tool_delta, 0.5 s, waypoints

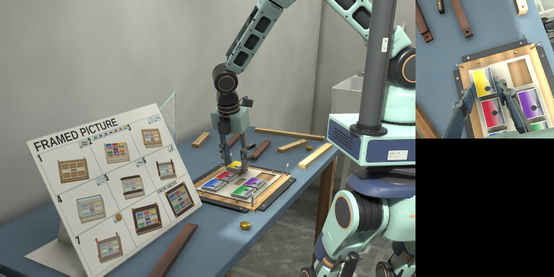R 96 470 1316, 16 95 27, 87 -1 -50, 45. Base. Camera 516, 1 29 96, 100 -2 0

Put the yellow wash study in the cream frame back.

R498501502501501500489
